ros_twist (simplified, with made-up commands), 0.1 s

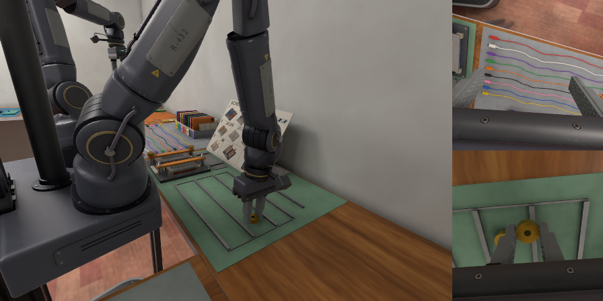R 325 -349 52, -1 0 -100, -98 18 1, 28. L 321 481 365, 0 0 -100, 0 100 0, 110. Base. Camera -60 -624 408, 66 66 -35, 72 -69 4

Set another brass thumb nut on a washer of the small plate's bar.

right_twist: {linear: {x: 0.087, y: 0.238, z: -0.006}, angular: {x: -0.02, y: -0.03, z: 1.40}}
right_gripper: {position: 0.020}
left_twist: {linear: {x: 0.000, y: 0.000, z: 0.000}, angular: {x: 0.00, y: 0.00, z: 0.00}}
left_gripper: {position: 0.110}
cmd_vel: {linear: {x: 0.000, y: 0.000}, angular: {z: 0.00}}
